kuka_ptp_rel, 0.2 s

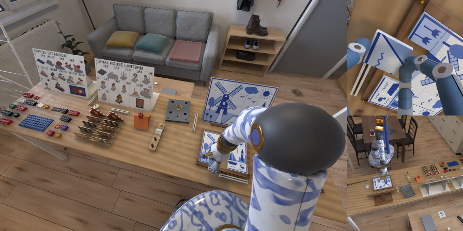R joints -57 28 -17 131 22 23 -9, 312 226 78, 0 1 -100, 86 51 0, 33, tips 0 -58 149, 7 4 146, -6 4 146. Torso joints 533. Base. Head 45 54. Camera -8 203 789, 42 42 -81, 71 -71 0

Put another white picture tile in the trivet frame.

PTP_REL {A1 8.62, A2 2.51, A3 2.67, A4 0.15, A5 1.06, A6 -2.95, A7 -7.31}
GRIP(17.8)
